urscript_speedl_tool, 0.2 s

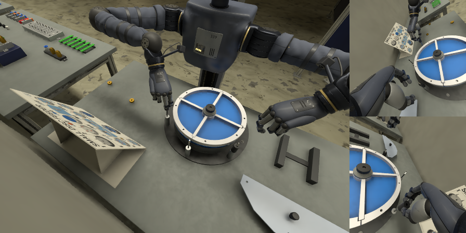R -28 478 432, 3 100 -1, 26 -2 -97, 13, tips 16 34 124, 24 62 125, 6 62 125, -10 42 56, -22 42 51. L 294 398 261, 0 100 0, 100 0 -1, 29, tips 15 -25 124, 23 -69 126, 6 -68 125, -10 -40 66, -21 -39 59. Base. Camera 641, 1 80 60, 100 -1 0

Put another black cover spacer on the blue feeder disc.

speedl(in_tool([-0.002, 0.000, 0.025, 0.00, 0.00, 0.00]), a=5) # right
rq_move(255) # right
set_thumb([-0.005, 0.002, -0.003]) # right
set_index([-0.003, -0.006, -0.004]) # right
set_middle([0.005, 0.005, 0.002]) # right
set_ring([0.000, 0.000, 0.000]) # right
set_little([0.000, 0.000, 0.000]) # right
speedl(in_tool([0.000, 0.000, 0.000, 0.00, 0.00, 0.00]), a=5) # left
rq_move(178) # left
set_thumb([0.000, 0.000, 0.000]) # left
set_index([0.000, 0.000, 0.000]) # left
set_middle([0.000, 0.000, 0.000]) # left
set_ring([0.000, 0.000, 0.000]) # left
set_little([0.000, 0.000, 0.000]) # left
set_base([0.000, 0.000, 0.00])
